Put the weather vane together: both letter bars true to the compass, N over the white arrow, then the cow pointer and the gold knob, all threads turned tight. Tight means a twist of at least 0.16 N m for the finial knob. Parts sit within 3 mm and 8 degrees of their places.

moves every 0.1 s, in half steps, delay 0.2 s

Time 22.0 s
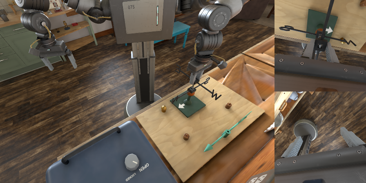C548 R400597384500600500400500495110e367503432 L564624372501600500415501448032e611523393

L500532500e496522489
L500524500e501518493
L499520502e498516493
L499512502e500508497
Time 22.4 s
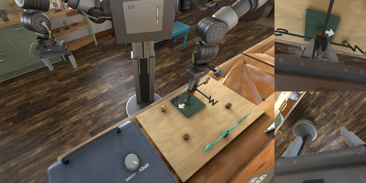C548 R400597384500600500400500495110e367503432 L564633372501600500415500448032e611528390

hold
hold
hold
L500502503500500500516
hold
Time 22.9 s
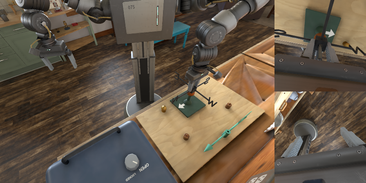C548 R400597384500600500400500495110e367503432 L564634372500600500415500448032e611529390

hold
hold
hold
hold
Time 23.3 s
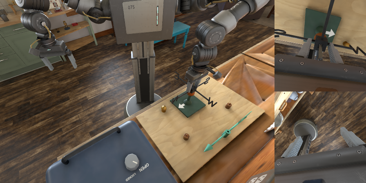C548 R400597384500600500400500495110e367503432 L564634372500600500415500448048e611530390

L500484500
L501466498500498500500
L509442486500488500500
L519426469500472500500
L537432437500446500500
